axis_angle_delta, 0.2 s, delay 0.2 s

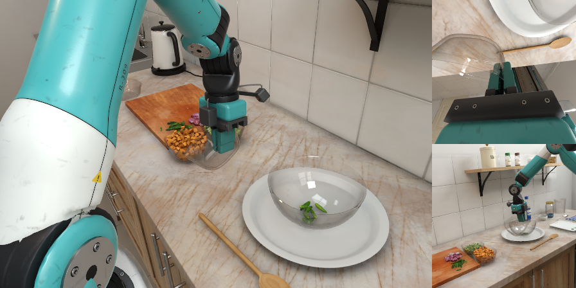R 581 136 180, -9 -12 -99, 14 -99 10, 5. Camera 274 -368 553, 42 74 -53, 85 -53 -6

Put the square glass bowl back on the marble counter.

position: -2.4 3.3 -6.0; rotation: 0.64 0.77 -0.04 18.4; gripper: 0.0
